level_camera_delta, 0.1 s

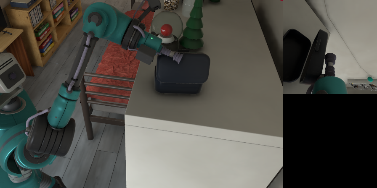R 94 315 450, 91 31 -28, 18 -90 -41, 40. Camera 1901, 2 68 73, 100 -3 0

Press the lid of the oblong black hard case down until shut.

R501500513501500502500
